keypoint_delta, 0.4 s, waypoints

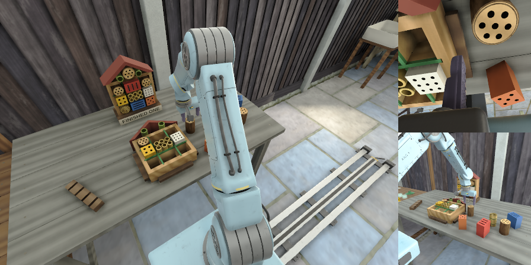R -66 599 631, 0 100 0, 84 0 54, 64. Base. Camera 716, 0 74 67, 100 0 0

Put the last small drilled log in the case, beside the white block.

R504504503500500500500500500 B500500500
